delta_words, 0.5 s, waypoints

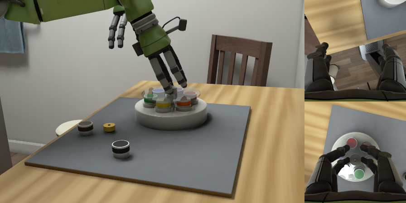R 52 212 810, 43 90 -4, -9 0 -100, 24, tips 18 -20 147, 18 20 146, -18 21 147, -18 -21 147. L -73 145 1086, 6 99 -15, -58 -9 -81, 126, tips 18 74 147, 18 -74 147, -18 -74 147, -18 74 147. Base. Camera 311, -1 30 95, 100 3 0

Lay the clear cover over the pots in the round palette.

R left 1 open 15t500491500i500509500m500496498r500504498 L right 0 tipaway 0 B500500500
